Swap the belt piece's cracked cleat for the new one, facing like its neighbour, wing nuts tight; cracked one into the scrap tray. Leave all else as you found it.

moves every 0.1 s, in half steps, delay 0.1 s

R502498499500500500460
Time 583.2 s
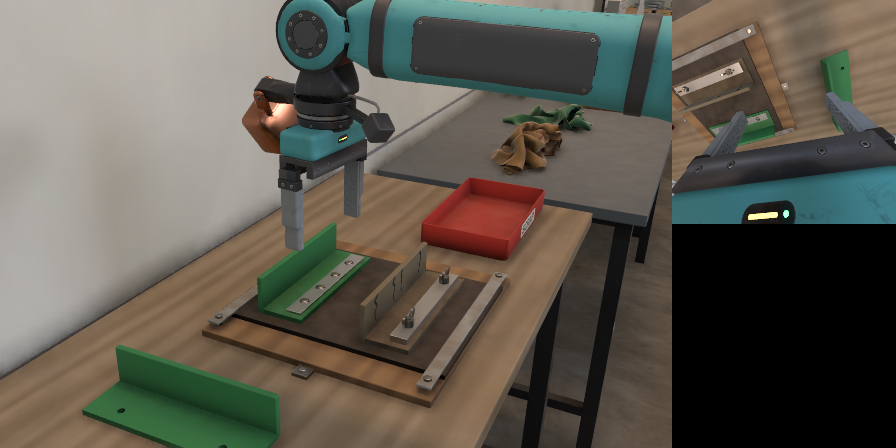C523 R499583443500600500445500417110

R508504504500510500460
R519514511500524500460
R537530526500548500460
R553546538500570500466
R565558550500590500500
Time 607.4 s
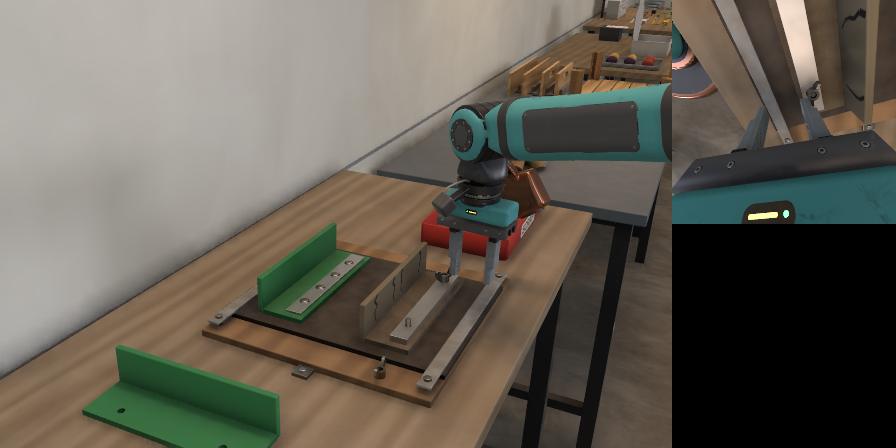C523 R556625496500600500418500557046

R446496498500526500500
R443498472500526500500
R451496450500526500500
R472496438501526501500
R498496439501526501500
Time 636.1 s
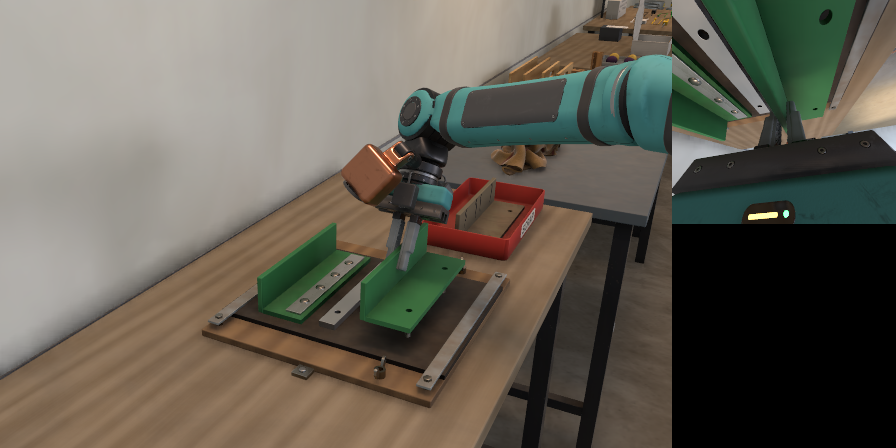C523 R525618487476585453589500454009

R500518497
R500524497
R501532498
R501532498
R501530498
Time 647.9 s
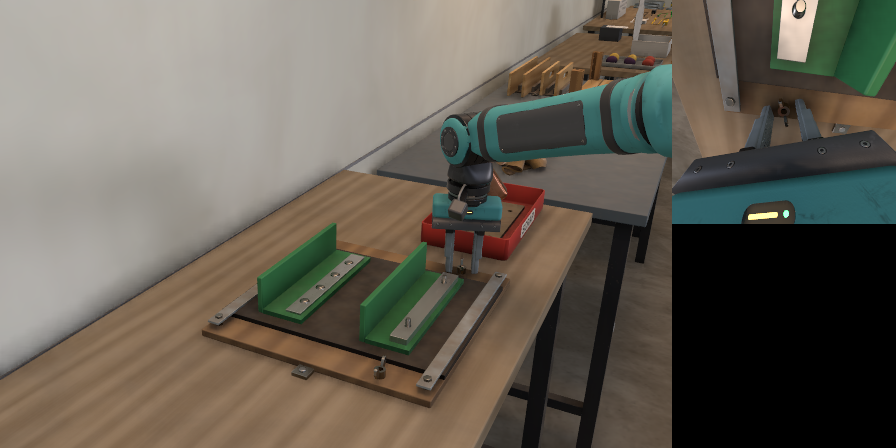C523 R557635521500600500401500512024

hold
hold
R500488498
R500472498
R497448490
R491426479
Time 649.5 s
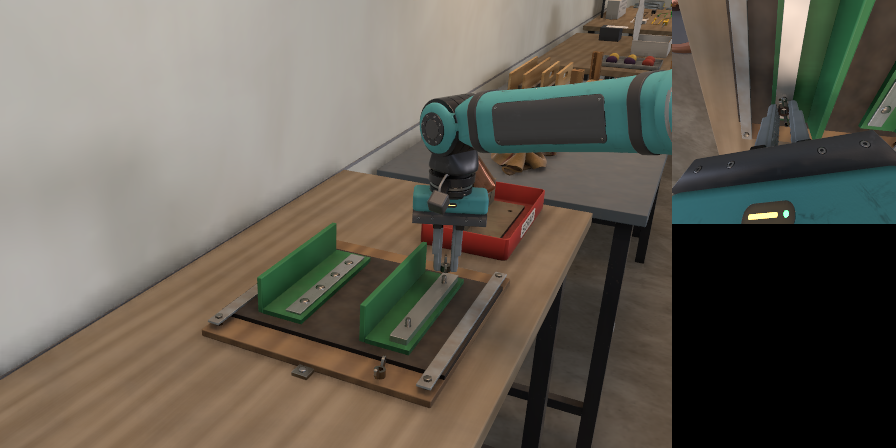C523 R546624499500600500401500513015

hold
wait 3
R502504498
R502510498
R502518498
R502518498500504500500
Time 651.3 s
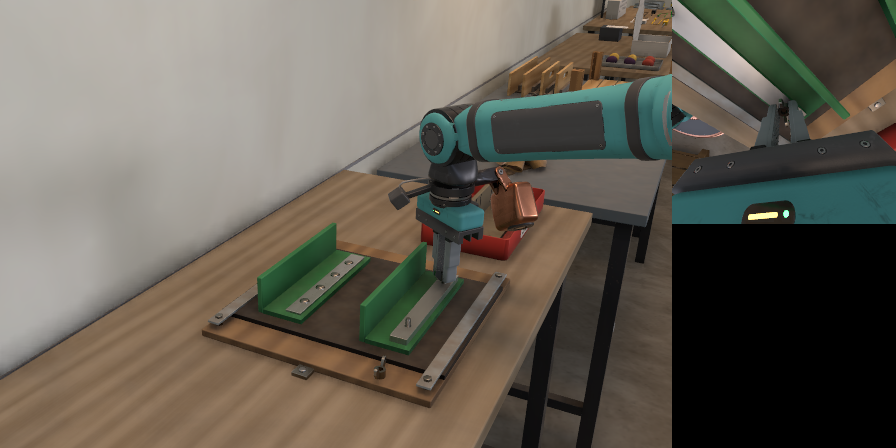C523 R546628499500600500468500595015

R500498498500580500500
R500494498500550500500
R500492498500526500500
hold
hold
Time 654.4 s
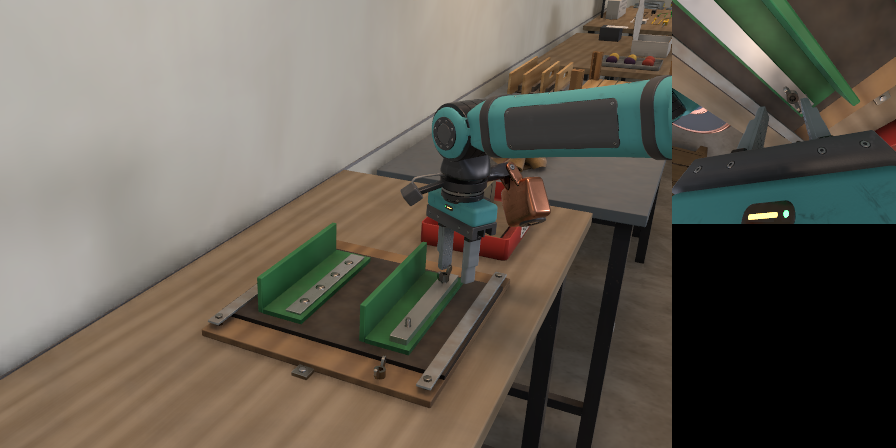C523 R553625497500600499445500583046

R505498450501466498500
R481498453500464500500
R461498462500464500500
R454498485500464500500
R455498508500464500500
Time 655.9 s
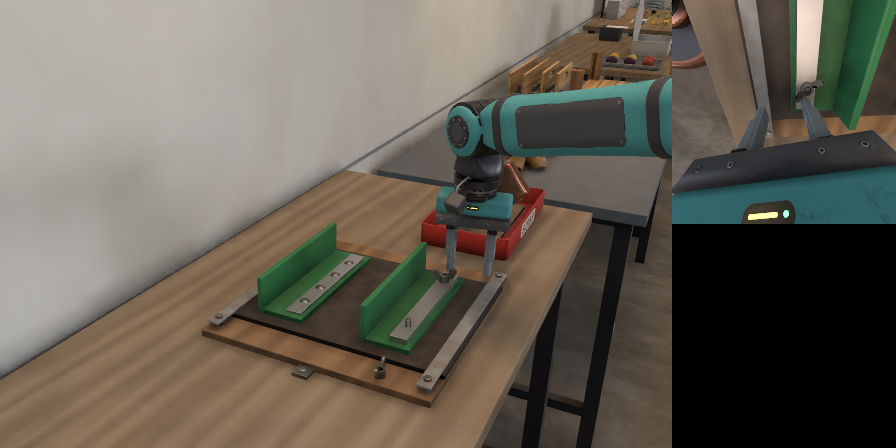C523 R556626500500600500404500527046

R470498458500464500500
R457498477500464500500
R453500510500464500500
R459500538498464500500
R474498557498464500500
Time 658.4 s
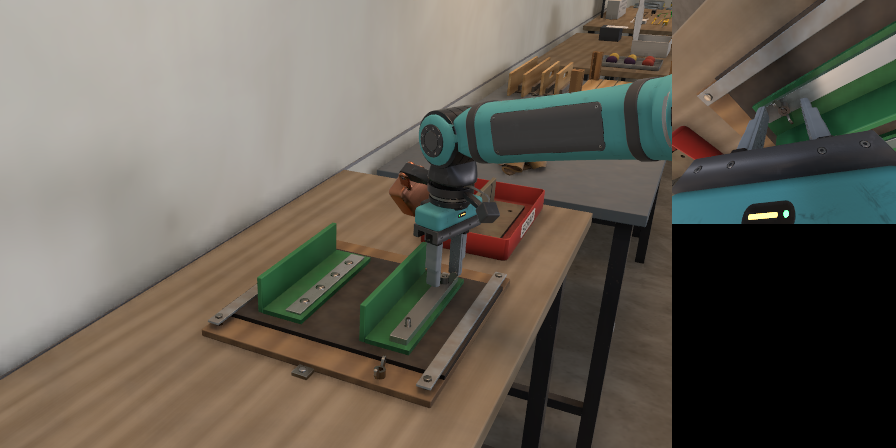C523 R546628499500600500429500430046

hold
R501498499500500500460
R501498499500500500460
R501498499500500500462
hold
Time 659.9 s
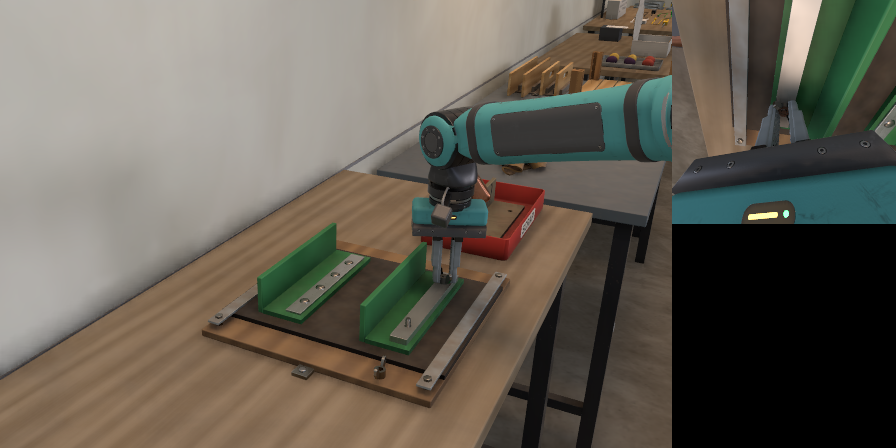C523 R546629499500600500403500522014

R500498498500596500500
R501498497500588500500
R501498497500584500500
R500498497500578500500
R501498499500568500500
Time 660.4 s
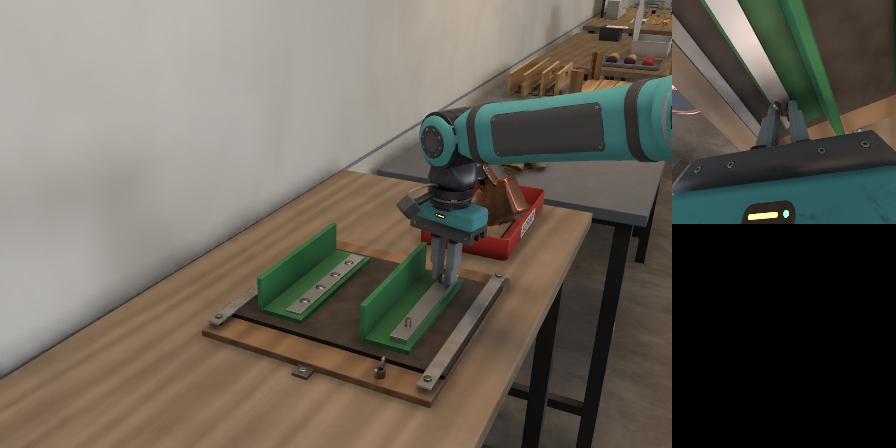C523 R546629499500600500429500570014

R501498499500548500500
hold
hold
hold
hold
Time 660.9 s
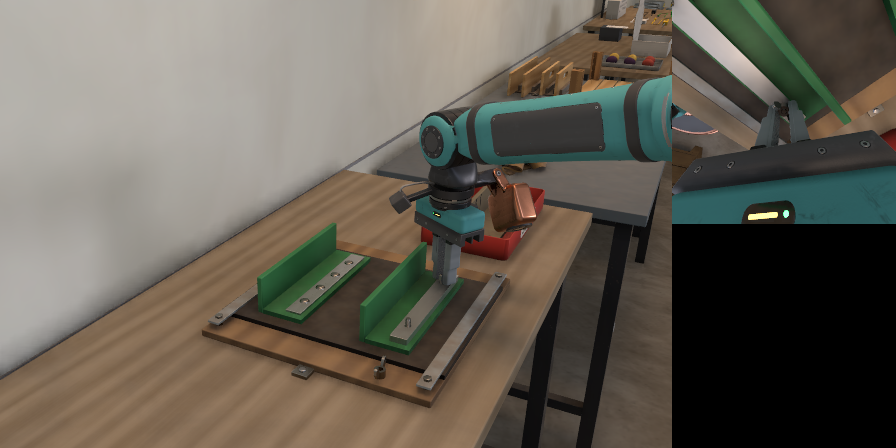C523 R546629499500600500447500585015

hold
R501498498500506500515
hold
hold
hold
hold
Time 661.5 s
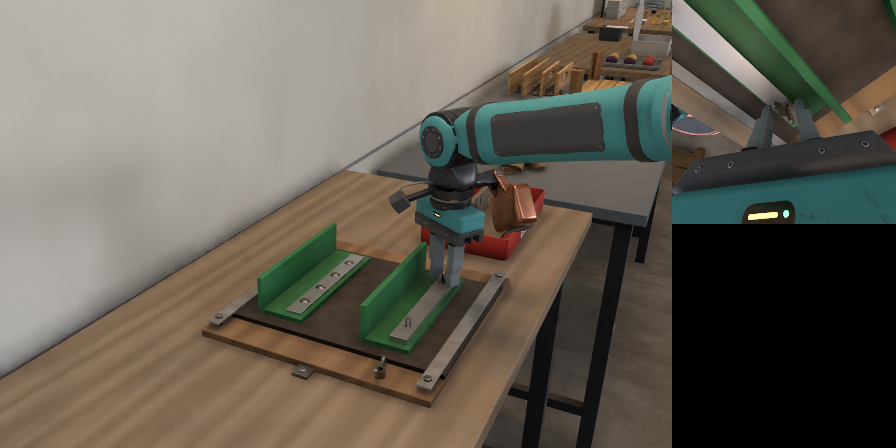C523 R546629499500600500449500586030

hold
R498476492500498500500
R492456482500494500503
R476450451500484500500
R457460416500472500500
R444476387500462500500
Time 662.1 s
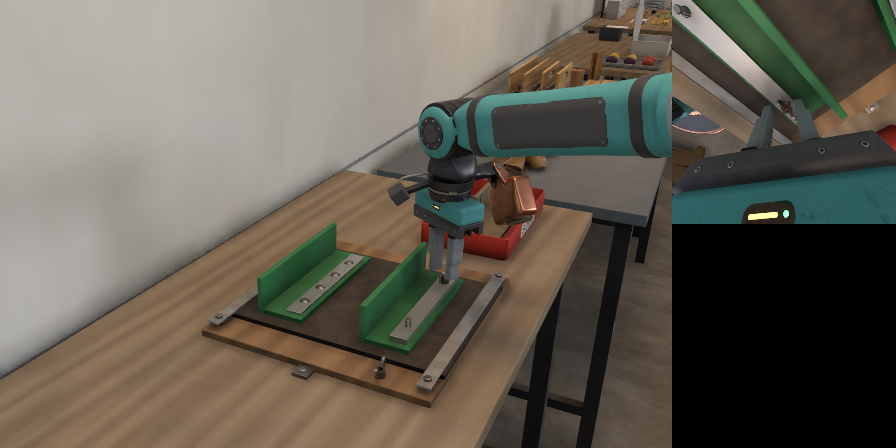C523 R545624497500600500447500585030

R436488371500458500500
R434494366500456500500
R432498365500454500500
R431498364499454501500
R432498364499454501500
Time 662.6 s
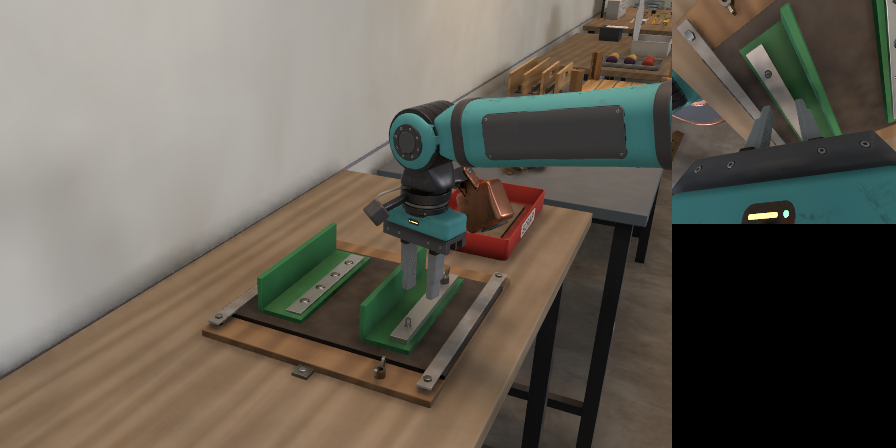C523 R531621471501600501424500564033

R433502366498456501500
R438510375498458501500
R453526405498468501500
R471538438498478501500
R487534468
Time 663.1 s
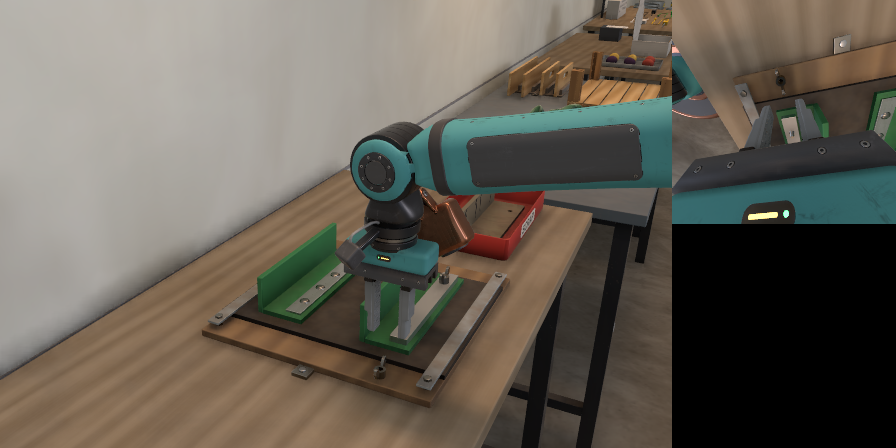C523 R519624447501600501409500541033

hold
hold
hold
hold
R500500500
hold
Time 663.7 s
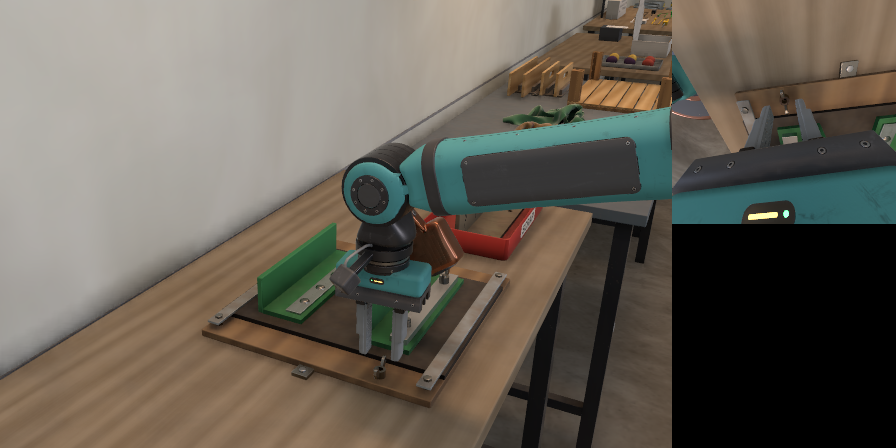C523 R518627445500600500408500538033

hold
R502498499
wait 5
R503498501
hold
hold
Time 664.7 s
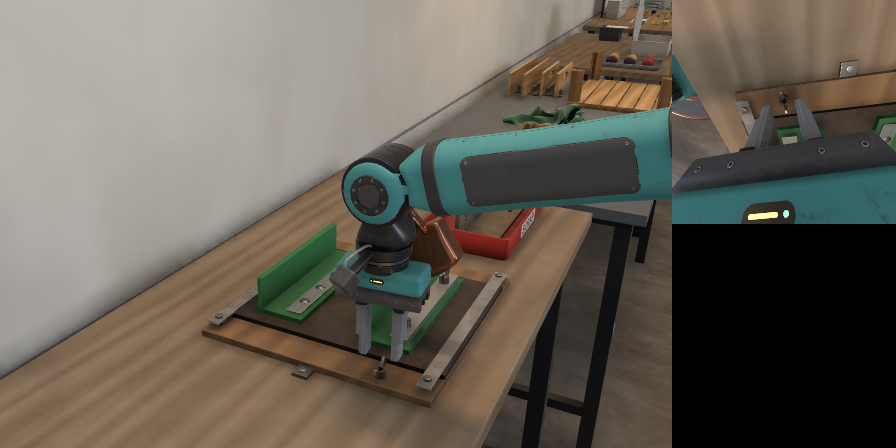C523 R518627445500600500408500538033

hold
R502514499
R502530499
R502542499
R502542499
R502528499
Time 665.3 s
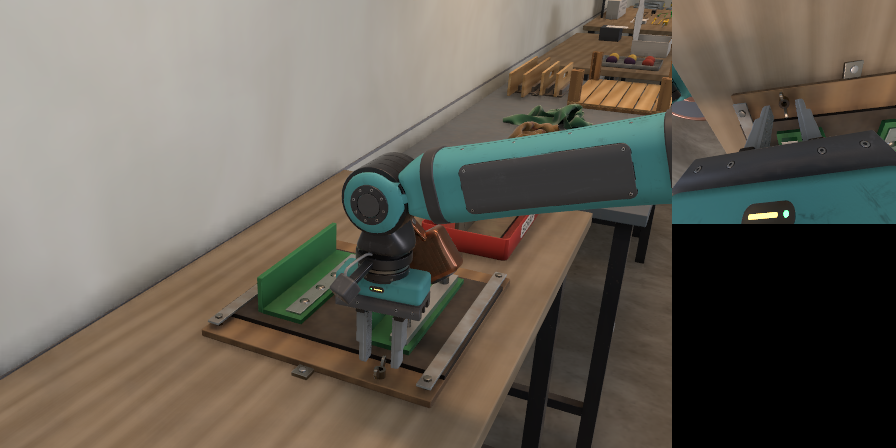C523 R518632445501600500408501538033

hold
R502504499
hold
hold
R502498499500500500467
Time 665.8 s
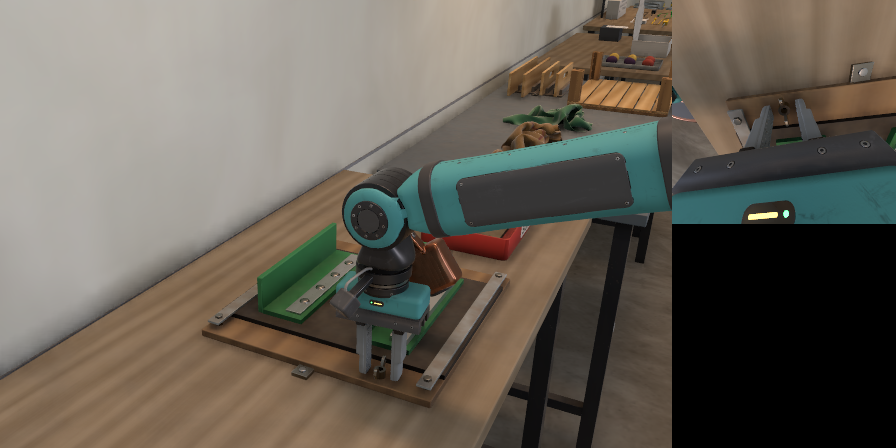C523 R518635445500600500408500538033

hold
hold
hold
R502496499
R502482499
R503462501
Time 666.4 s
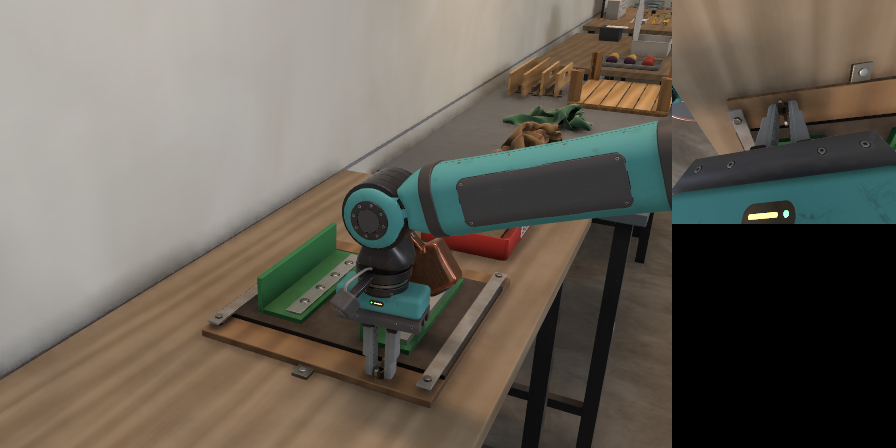C523 R518635445501600500408501538015

R506438510
R514424524
R528434551
R541456574
R548478590
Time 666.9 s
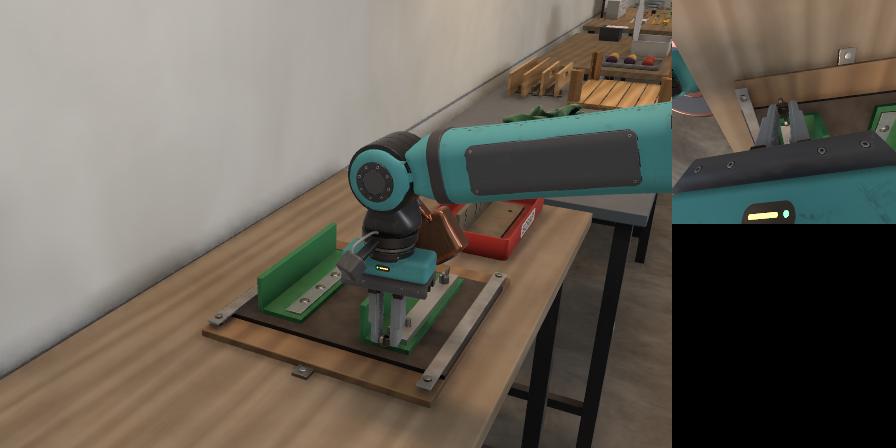C523 R521623451500600500408500538015

R549492592
R539504575
R530512553
R518512529
R510508513
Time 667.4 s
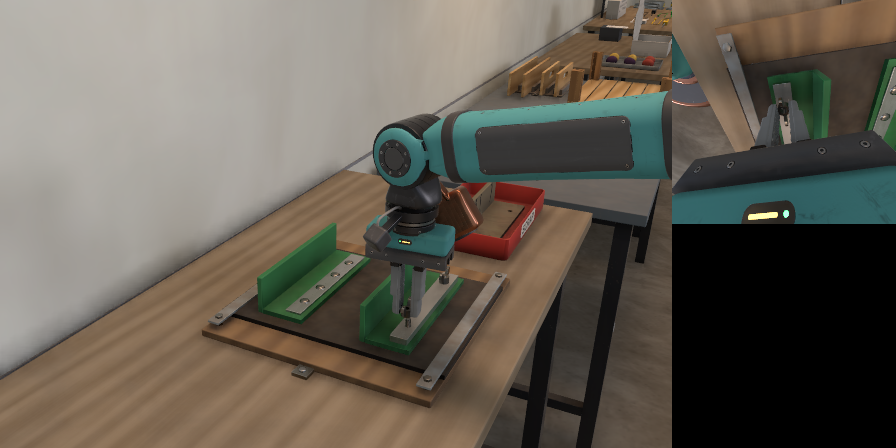C523 R528624465500600499408501538015

hold
hold
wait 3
R500504500
R500510500
R500516500
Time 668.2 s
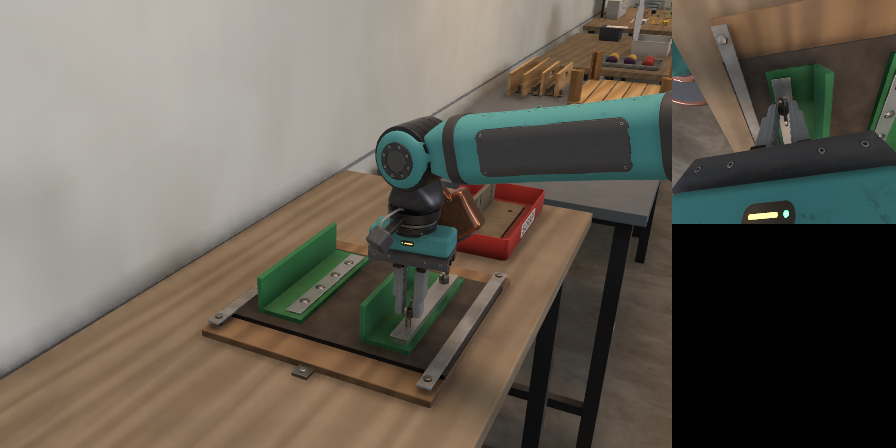C523 R529625466501600500408501538015

R502518499501504502500
R502514499501522502500
R502508499501544502500
R501502497500574500500
R501502497500598500500
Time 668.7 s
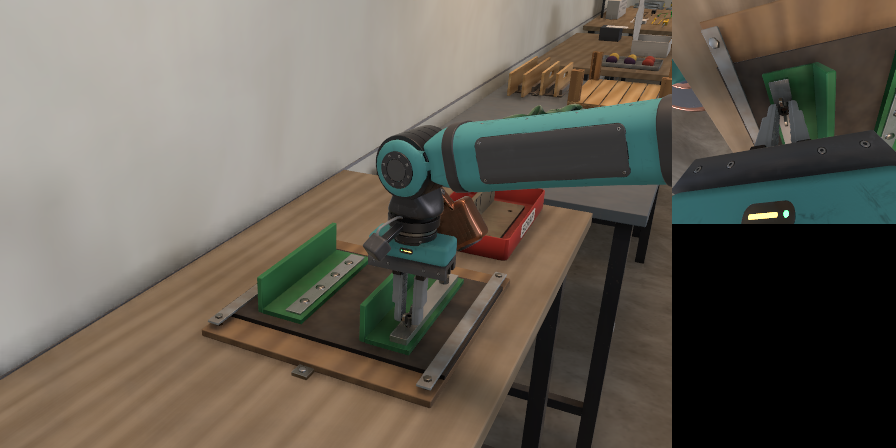C523 R529627466500600500412500547015

R501502497500618500500
R500502497500626500500
R501502498500632500500
R501502498500630500500
R501502498500622500500
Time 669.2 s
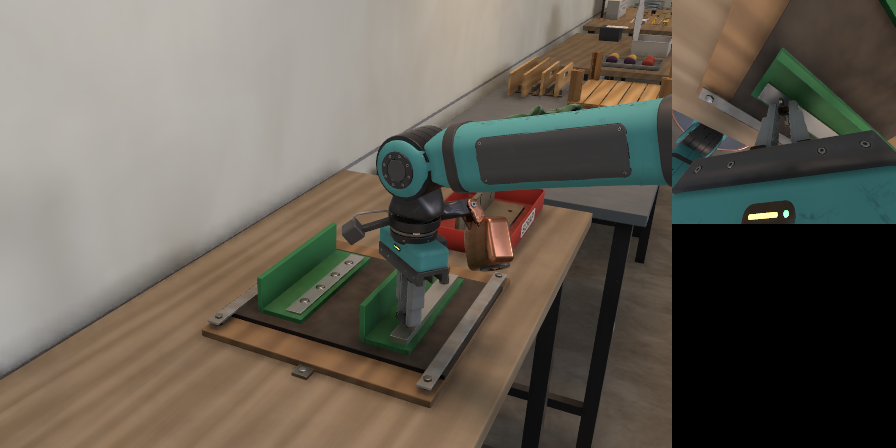C523 R529627466500600500468500595015

R500502498500606500500
R500498498500578500500
R500494498500550500500
R499492498500526500500
hold
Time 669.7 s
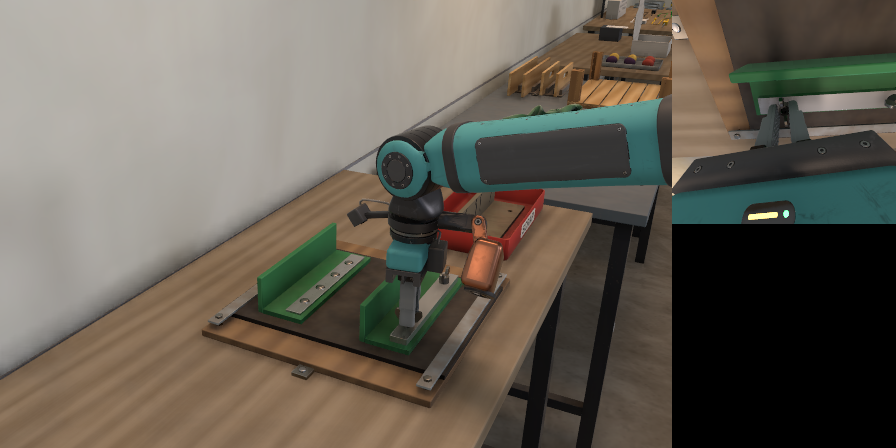C523 R529627466500600500535500594015

hold
hold
hold
R500492500500500500531
hold
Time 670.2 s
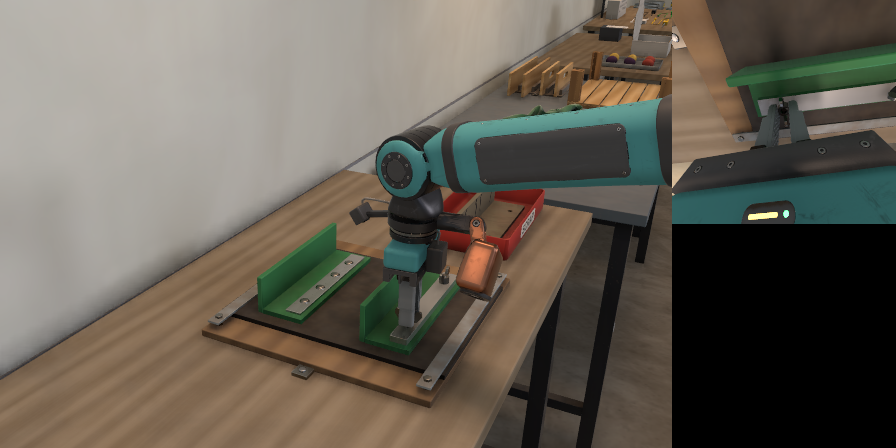C523 R529627466500600500538500592023

hold
hold
R501498497
R498492490
R499486483
R514484470501490502500
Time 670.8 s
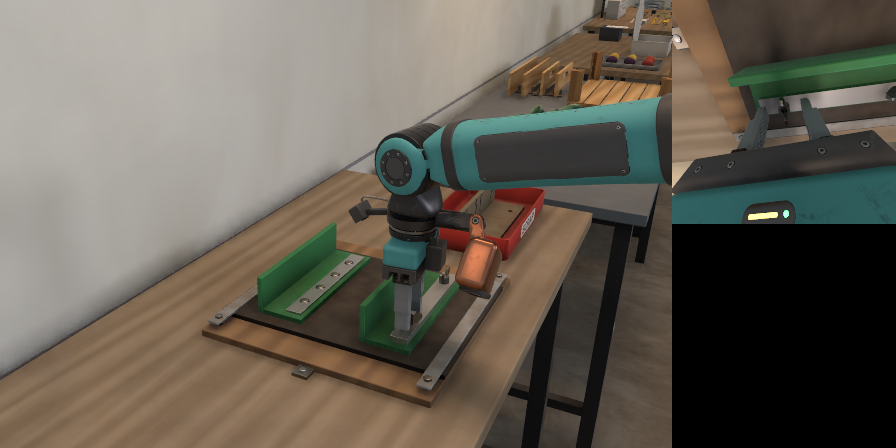C523 R528626465501600500538500592046

R531490461501478502500
R530494451500470500500
R517496447500466500500
R488498455500464500500
R466500465500464500500
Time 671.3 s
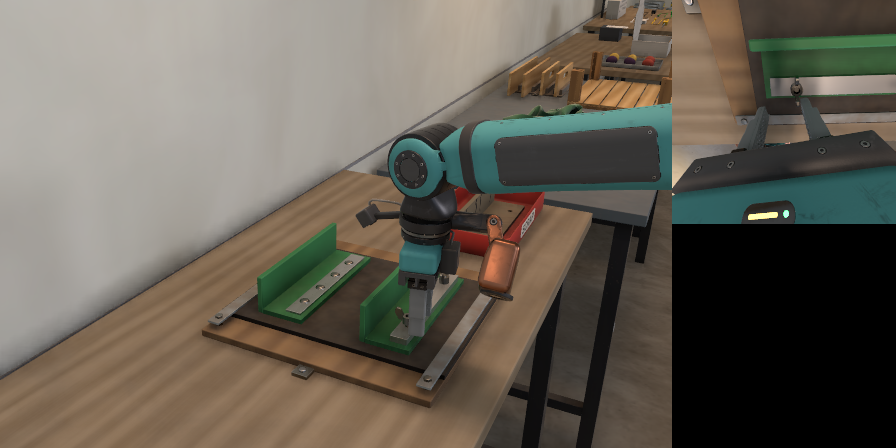C523 R532625459500600500525500597047

R452498488500464500500
R448498506498464500500
R463498528498464500500
R483500541498464500500
R515498546500464500500
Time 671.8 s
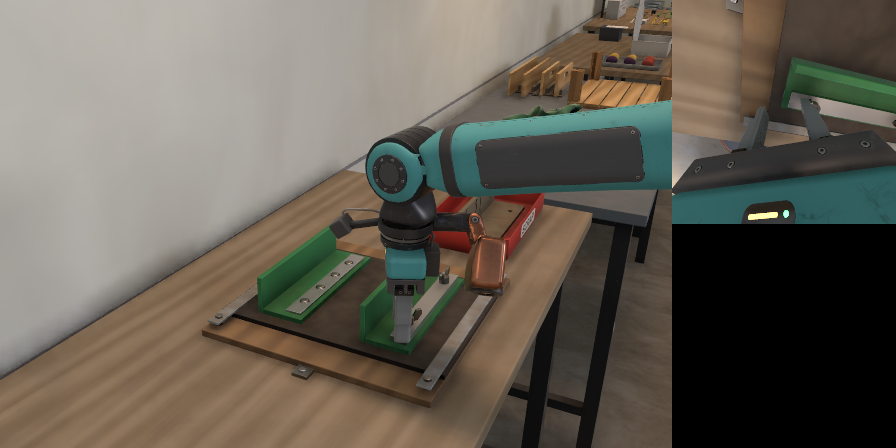C523 R524625457501600500498500600046

R540498542500464502500
R562498529502464502500
R571498512502464500500
R565498489502464500500
R551498470502466499500
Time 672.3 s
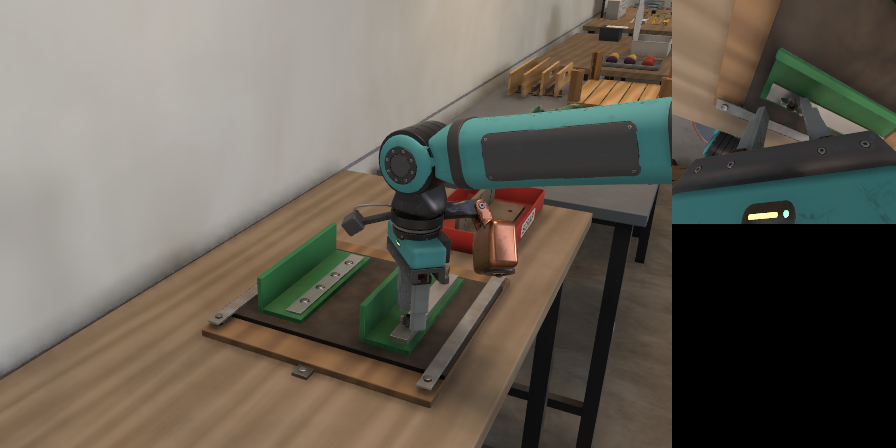C523 R532625463500600499473501596046

R522500456501466498500
R496500452501466498500
R469498459500464500500
R455498474500464500500
R452498497500464500500
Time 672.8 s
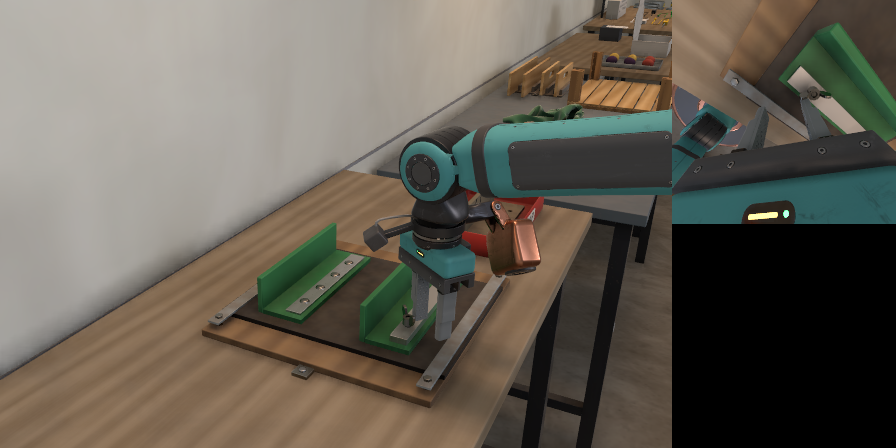C523 R534625456500600500451500587046

R460500521500464500500
R481500543499464502500
R506498556499464502500
R532498559499464502500
R551498551501464501500
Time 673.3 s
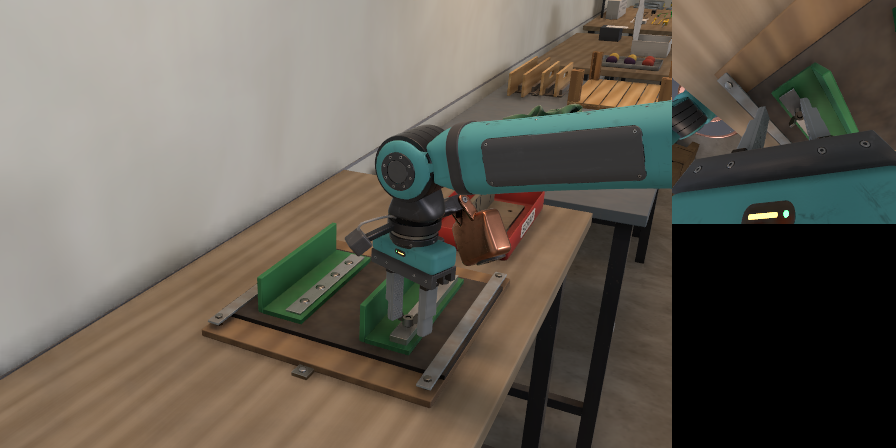C523 R529625461500600500433501574046

R559498529501464501500
R559498503503466500500
R542498476502466499500
R524498458502466499500
R500498450502464499500
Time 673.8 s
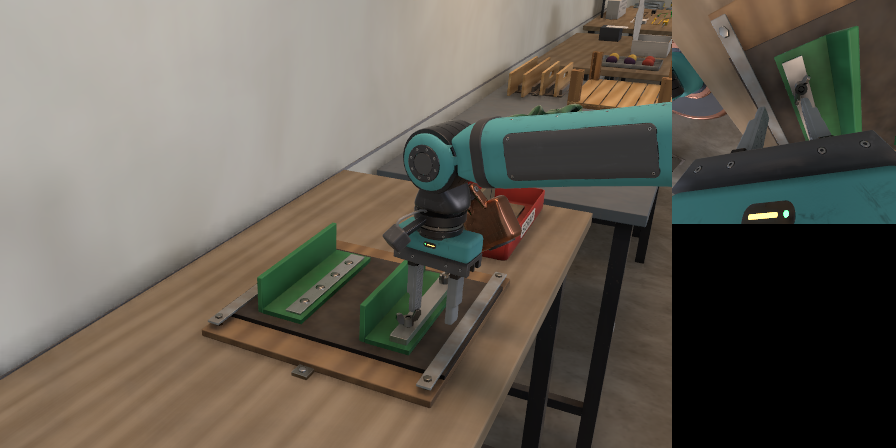C523 R539626465500600500415500553046

R480498451500464500500
R462500468500464500500
R455500490498464501500
R459500521500464500500
R470498547500464500500
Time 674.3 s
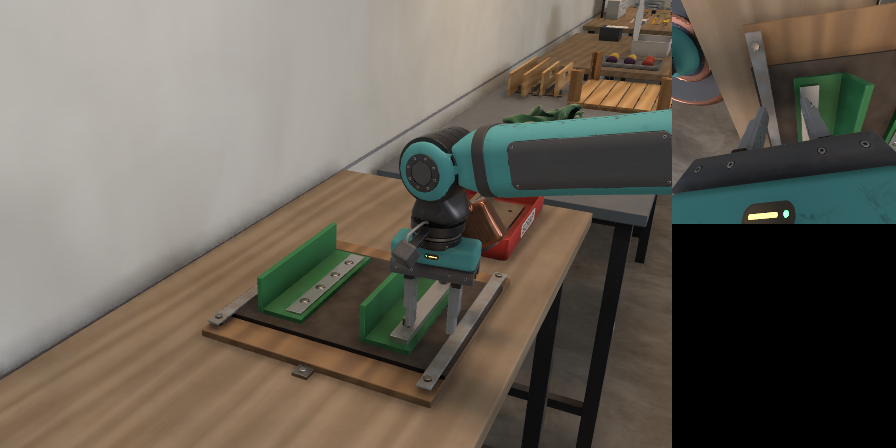C523 R534626459500600500405500531045

R490498564500464500500
R511498569500464500500
R531498557500464502500
R546498538500464502500
R549498506500464500500
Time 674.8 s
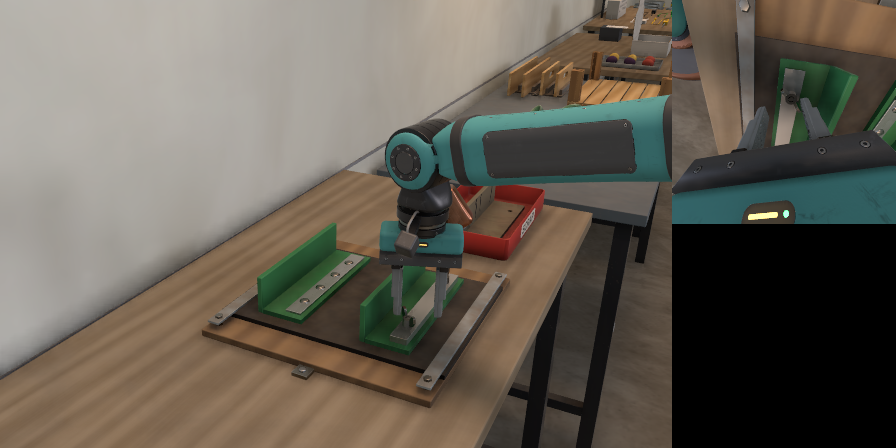C523 R533626469500600500400500509046

R545498480502466500500
R531498459502466500500
R511498447500466500500
R487500450500464500500
R467498465500464500500
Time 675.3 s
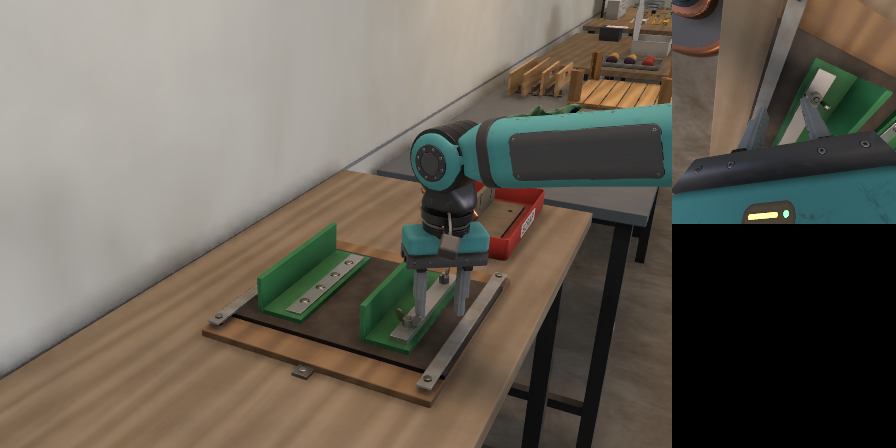C523 R540626466500600500402500482046

R455500493500464500500
R448500518500464500500
R455500545500464500500
R466500553500466500500
R477504527499476502500
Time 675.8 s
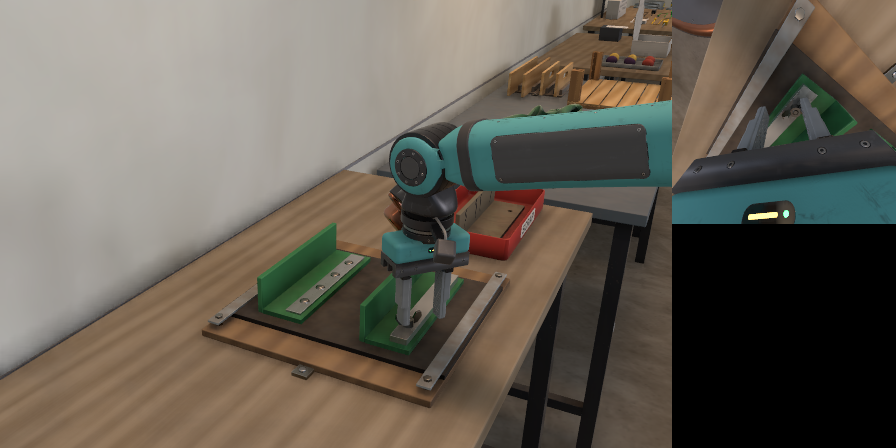C523 R531626467500600500409501458046

R486508489499486502500
R493510471
R498510476
R500510488
hold
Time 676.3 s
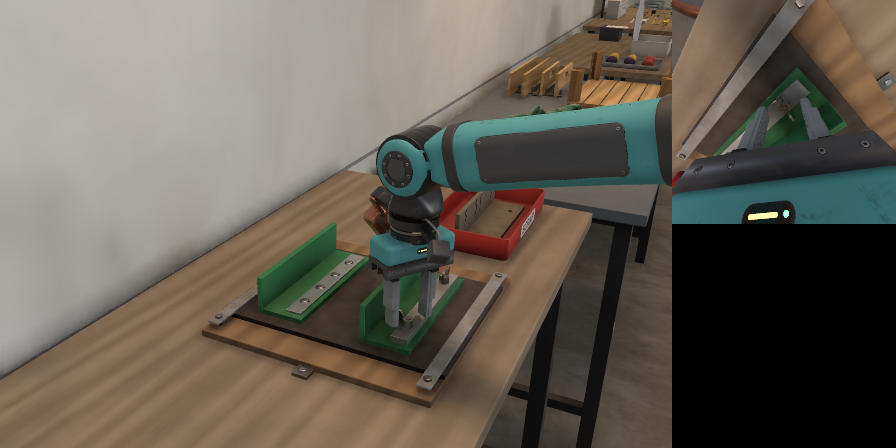C523 R529628466500600500413500451046

hold
hold
hold
R501498498500500500460
R501498498500500500460
R501498498500500500460
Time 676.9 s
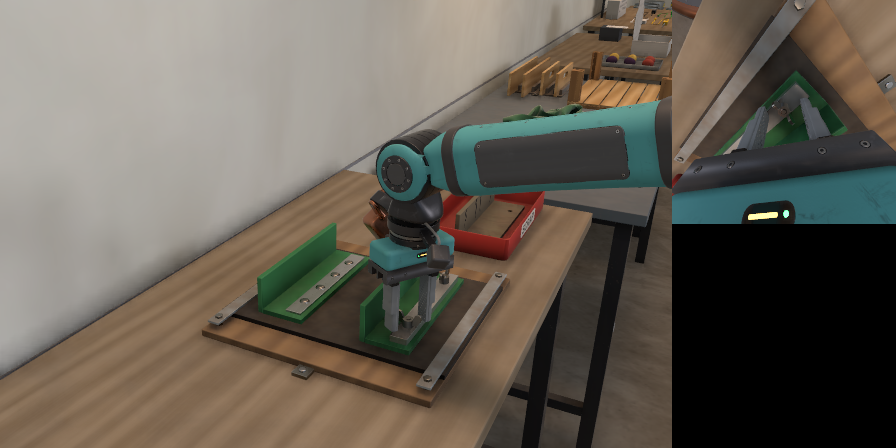C523 R529629466500600500413500451031

R501498498500500500480
hold
hold
R501498498500510500500
R500498500500530500500
R501498498500558500500
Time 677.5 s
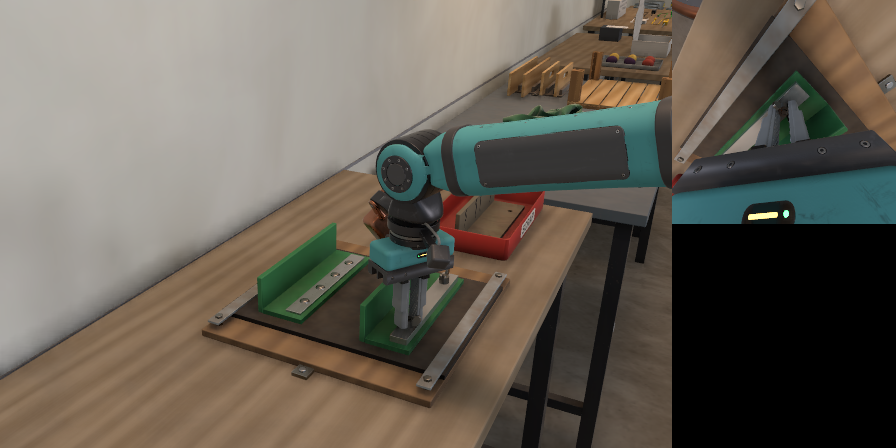C523 R529629466500600500413500451014

R501498498500586500500
R501498498500608500500
R501498498500622500500
R500498500500624500500
R500498500500622500500
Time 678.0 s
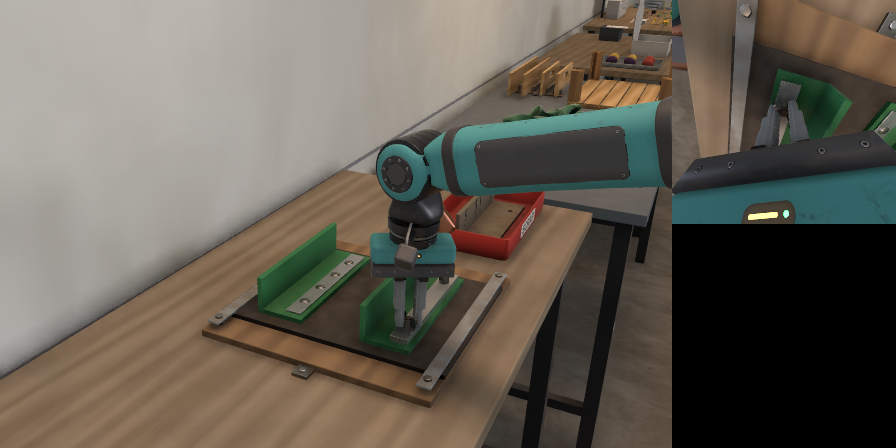C523 R529629466500600500400500506014

R502498500500614500500
R502498499500602500500
R502498499500592500500
R502498499500586500500
R501498499500580500500
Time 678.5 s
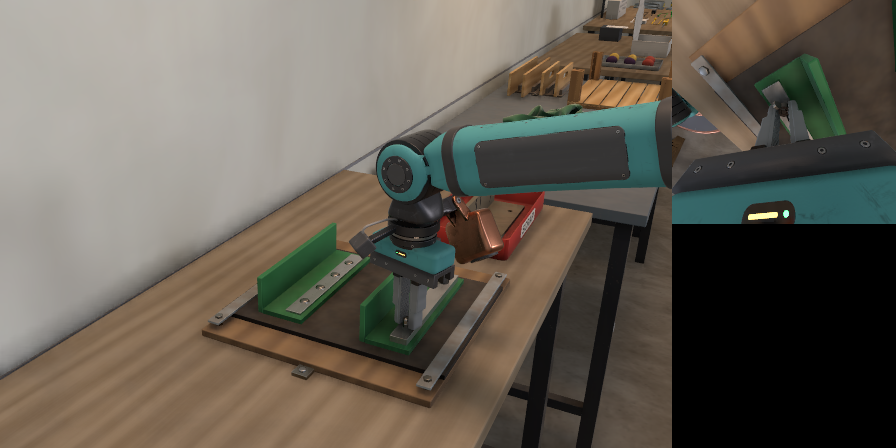C523 R529629466500600500436500577014

R501498498500572500500
R501498498500558500500
hold
hold
hold
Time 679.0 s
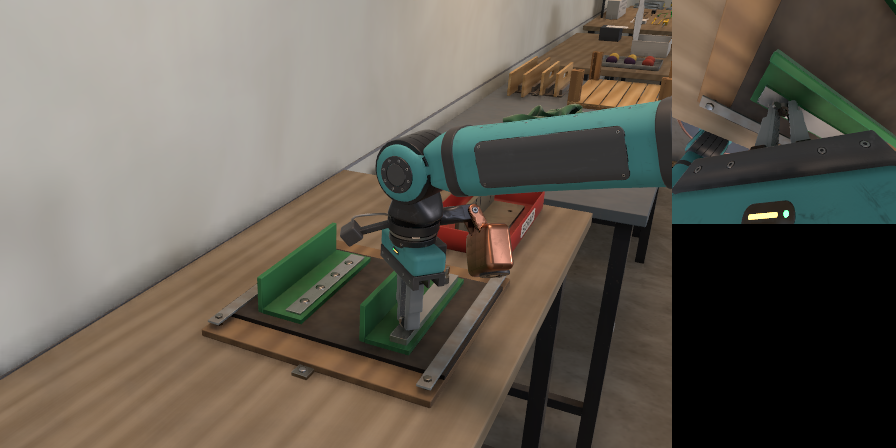C523 R529629466500600500469500595015

hold
hold
R501498498500506500516
hold
hold
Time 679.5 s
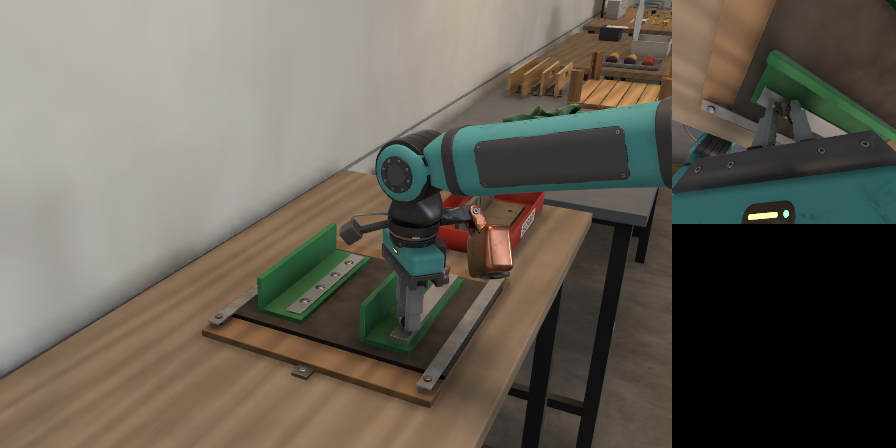C523 R529629466500600500472500596031

hold
hold
hold
R502476501500500500515
R502452499
R503418497501494502500
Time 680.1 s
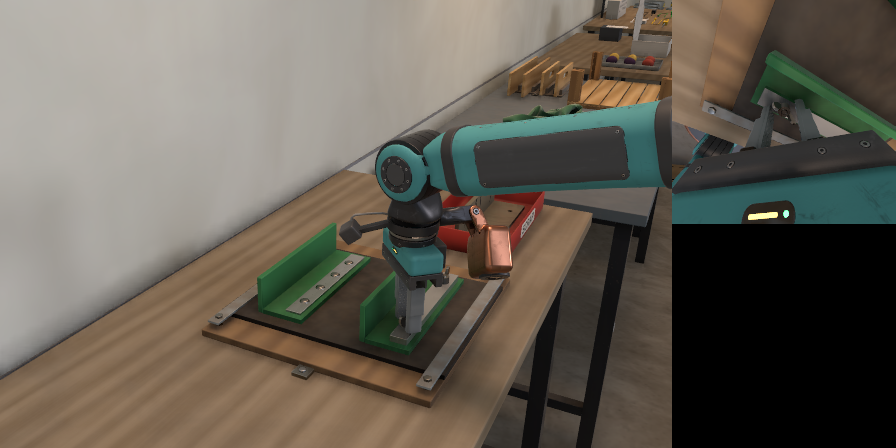C523 R528627466500600500473500596046

R506396493507486506500
R513384489516468515500
R520384483524452522500
R527390478533440525500
R526400477537436524500
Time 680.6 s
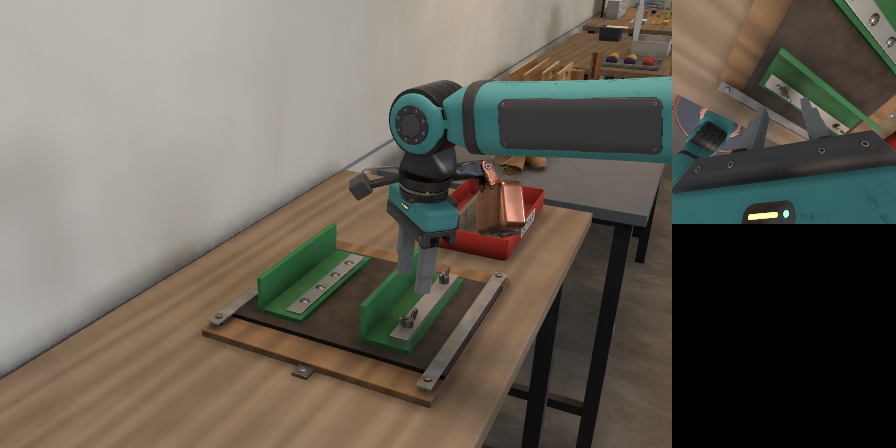C523 R530607464491599508457489589046

R523418481535444520500
R519436484528458515500
R511460491518474510500
hold
R503492497
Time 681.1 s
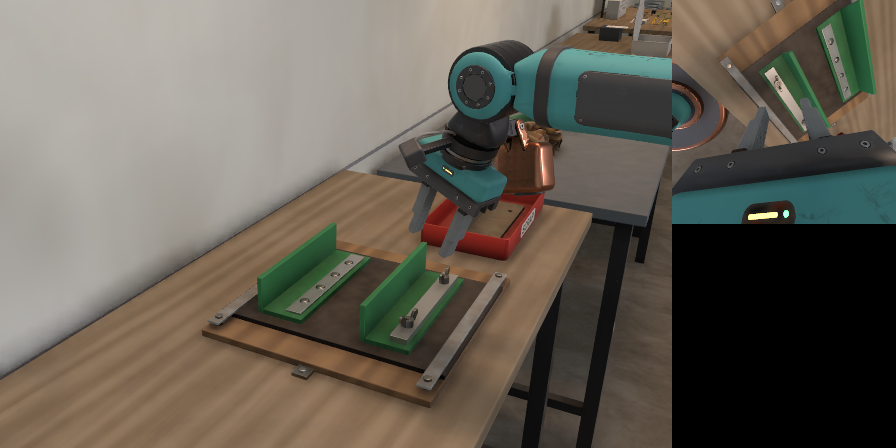C523 R534594461475594522434467567046

hold
hold
hold
hold
hold
